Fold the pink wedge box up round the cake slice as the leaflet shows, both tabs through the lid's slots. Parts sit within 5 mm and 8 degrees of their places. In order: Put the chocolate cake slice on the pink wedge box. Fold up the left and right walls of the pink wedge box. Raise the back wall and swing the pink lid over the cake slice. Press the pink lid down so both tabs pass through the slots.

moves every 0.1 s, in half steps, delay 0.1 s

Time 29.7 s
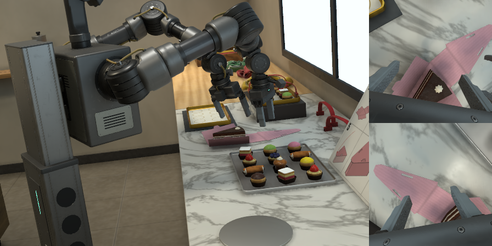C515 R559623687510600500453505412072e536529632 L533619705529595512571487430110e468524729

R566514538491440491500e486542551 L560514469522562489500e516534475
R564530541493440492500e483554557 L563524468522562489500e519552481
R553546545495444493500e483568557 L557544474518548492500e518572487
R542558545497452496500e479580555 L549564485510528494500e521590491
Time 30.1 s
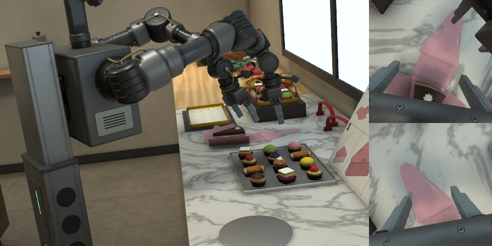C515 R572625695516599500493501400072e533537643 L544622699541591511534496406110e471532724

R530558537499464497500e479576548 L535568494504512497500e515588492
R519546524500476500500e483560536 L522554498e510572499
R509524514500486500500e486534522 L511530501e506544501
R503508506501494498500 L502512501
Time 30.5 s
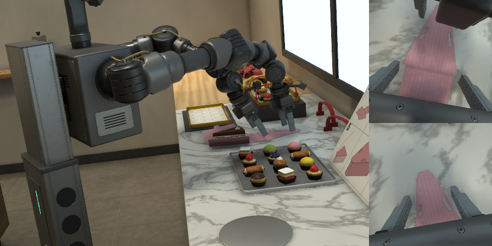C515 R579636702516599503519500402072e529551653 L552634697544589509521500402110e475548722

L500502500
hold
hold
R501502498500502500497 L502504501
